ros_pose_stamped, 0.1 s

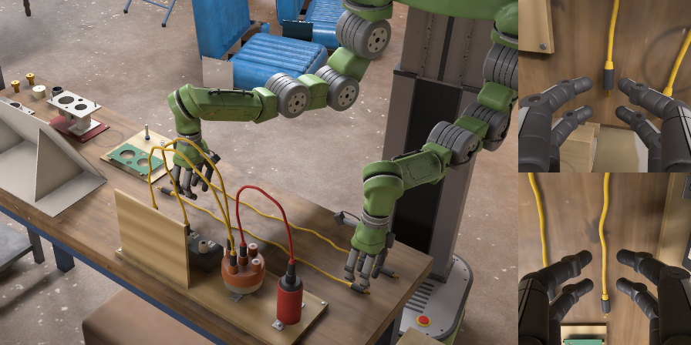R 570 -451 64, 0 3 -100, 99 -16 -1, 26, tips 18 -21 147, 18 21 146, -18 21 147, -18 -22 146. L 657 42 57, 9 -3 -100, -99 11 -10, 26, tips 18 21 147, 18 -21 147, -18 -21 146, -18 21 146. Base. Camera 1788 330 1192, -72 -35 -60, -45 89 1
right_pose: {position: {x: 0.5703, y: -0.4507, z: 0.0638}, orientation: {x: -0.763, y: -0.647, z: -0.009, w: 0.012}}
right_gripper: {position: 0.0257}
right_thumb: {thumb_x: 0.0182, thumb_y: -0.0207, thumb_z: 0.1469}
right_index: {index_x: 0.0184, index_y: 0.0210, index_z: 0.1462}
right_middle: {middle_x: -0.0184, middle_y: 0.0210, middle_z: 0.1465}
right_ring: {ring_x: -0.0184, ring_y: -0.0216, ring_z: 0.1463}
left_pose: {position: {x: 0.6573, y: 0.0416, z: 0.0566}, orientation: {x: -0.666, y: 0.744, z: -0.041, w: 0.027}}
left_gripper: {position: 0.0264}
left_thumb: {thumb_x: 0.0184, thumb_y: 0.0213, thumb_z: 0.1466}
left_index: {index_x: 0.0184, index_y: -0.0211, index_z: 0.1465}
left_middle: {middle_x: -0.0184, middle_y: -0.0208, middle_z: 0.1463}
left_ring: {ring_x: -0.0184, ring_y: 0.0211, ring_z: 0.1465}
base: {forward: 0.0000, left: 0.0000, turn_left: 0.000}

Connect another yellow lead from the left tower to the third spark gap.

right_pose: {position: {x: 0.5616, y: -0.4993, z: 0.0617}, orientation: {x: -0.766, y: -0.643, z: -0.004, w: 0.008}}
right_thumb: {thumb_x: 0.0182, thumb_y: -0.0208, thumb_z: 0.1469}
right_index: {index_x: 0.0184, index_y: 0.0209, index_z: 0.1462}
right_middle: {middle_x: -0.0184, middle_y: 0.0207, middle_z: 0.1469}
right_ring: {ring_x: -0.0184, ring_y: -0.0214, ring_z: 0.1463}
left_pose: {position: {x: 0.6556, y: 0.0257, z: 0.0569}, orientation: {x: -0.671, y: 0.741, z: -0.028, w: 0.012}}
left_gripper: {position: 0.0267}
left_thumb: {thumb_x: 0.0184, thumb_y: 0.0213, thumb_z: 0.1470}
left_index: {index_x: 0.0184, index_y: -0.0218, index_z: 0.1467}
left_middle: {middle_x: -0.0184, middle_y: -0.0214, middle_z: 0.1466}
left_ring: {ring_x: -0.0184, ring_y: 0.0214, ring_z: 0.1468}
base: {forward: 0.0002, left: 0.0000, turn_left: 0.000}
